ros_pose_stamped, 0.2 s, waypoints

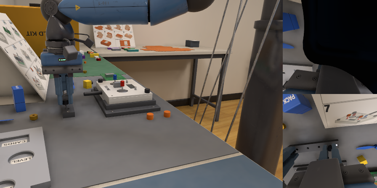R 600 -78 48, 0 0 -100, 16 -99 0, 14. L 588 43 43, 0 0 -100, -99 -11 0, 15. Base. Camera 543 634 238, -26 -92 -30, -96 26 3
right_pose: {position: {x: 0.6000, y: -0.0776, z: 0.0478}, orientation: {x: 0.997, y: 0.081, z: -0.001, w: 0.002}}
right_gripper: {position: 0.0145}
left_pose: {position: {x: 0.5876, y: 0.0426, z: 0.0430}, orientation: {x: -0.744, y: 0.669, z: 0.001, w: 0.002}}
left_gripper: {position: 0.0145}
base: {forward: 0.0000, left: 0.0000, turn_left: 0.000}

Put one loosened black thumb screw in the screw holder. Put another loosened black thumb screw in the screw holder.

right_pose: {position: {x: 0.6011, y: -0.0778, z: 0.0457}, orientation: {x: 0.997, y: 0.083, z: 0.001, w: 0.001}}
right_gripper: {position: 0.0075}
left_pose: {position: {x: 0.5873, y: 0.0425, z: 0.0432}, orientation: {x: -0.744, y: 0.668, z: 0.002, w: 0.002}}
left_gripper: {position: 0.0081}
base: {forward: 0.0000, left: -0.0001, turn_left: 0.000}
